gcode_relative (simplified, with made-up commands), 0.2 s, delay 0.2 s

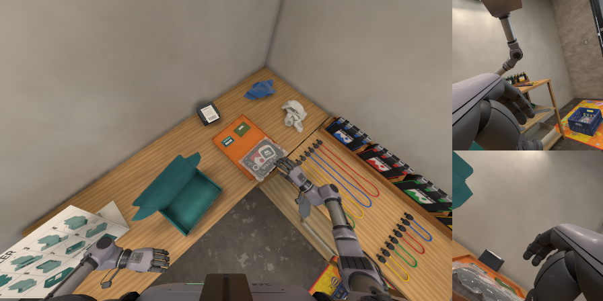R 422 -282 895, 60 56 -57, 42 39 82, 64, tips 15 7 124, 24 87 125, 5 87 125, -14 87 122, -36 87 110. L -18 272 909, -34 -56 -76, -17 83 -53, 30, tips 15 -24 124, 23 -70 125, 5 -69 125, -13 -69 122, -33 -71 109. Base. Head 0 69. Camera 216 0 1685, 36 0 -93, 0 -100 0

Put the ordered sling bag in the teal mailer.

T1 G91 G1 X16.3 Y16.0 Z-9.8 A0.2 B0.3 C0.5 S64.8
T2 G91 G1 X0.0 Y0.0 Z0.0 A0.0 B0.0 C0.0 S30.5
